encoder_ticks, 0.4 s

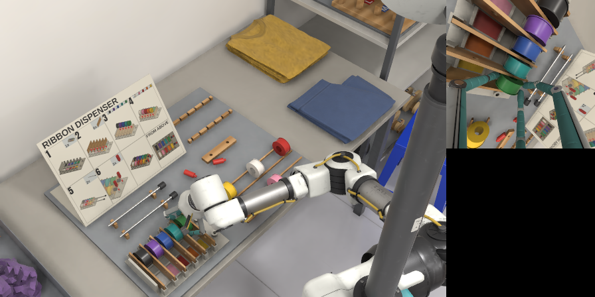R joints 71 7 -90 101 40 -83 73, 593 197 66, 45 18 -87, 81 32 48, 43, tips 0 -61 200, 9 6 200, -10 6 200. Torso joints 329. Base. Camera -334 449 1449, 61 -26 -75, -40 -92 0
2855,2123,1027,3194,2505,1103,2882,43,0,-61,200,9,6,200,-10,6,200,329,0,0,2048

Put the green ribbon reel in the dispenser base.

2853,2123,1026,3193,2501,1106,2882,44,0,-67,200,9,4,199,-9,5,199,329,0,0,2048
